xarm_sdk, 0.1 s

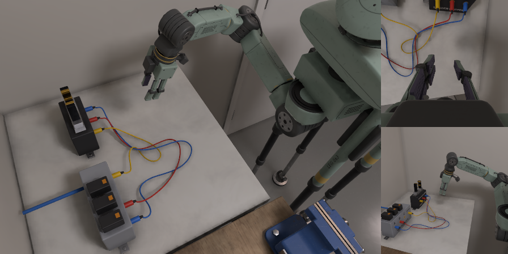R 658 -218 182, 29 -15 -95, 11 -98 18, 44. Base. Camera 804 406 877, -25 -52 -81, -93 35 7
arm.set_servo_cartesian([658.2, -217.7, 181.9, 169.0, -15.5, 9.2])
arm.set_gripper_position(309)
base.move(0.0, 0.0, 0.0)

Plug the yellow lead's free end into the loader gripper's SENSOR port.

finish()
